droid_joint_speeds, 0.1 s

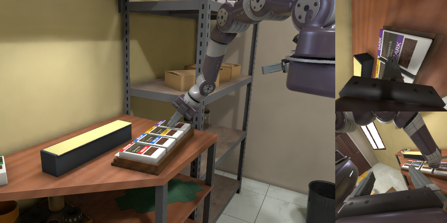R joints 15 -9 94 94 -93 -82 -167, 281 -21 328, 22 96 -14, 95 -25 -21, 94. L joints -13 80 11 66 76 -25 52, 620 150 72, 53 29 -80, -69 -41 -60, 0. Torso joints 870. Camera -241 852 439, 75 -60 -28, -61 -79 3

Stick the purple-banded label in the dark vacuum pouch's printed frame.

[0.00, -0.01, 0.01, 0.01, 0.00, 0.00, -0.01, 0.00, 0.00, -0.01, 0.01, 0.01, -0.02, 0.00, 0.03, 1.00, 0.001]
